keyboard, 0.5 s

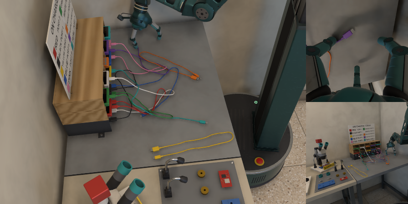R -101 1035 1209, 9 99 11, 64 -14 76, 114, tips 0 -66 152, 57 33 153, -56 32 152. Base. Camera 1058, -5 78 62, 100 6 0

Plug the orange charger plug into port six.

> d34 w2 x1 thumb 0 0 1
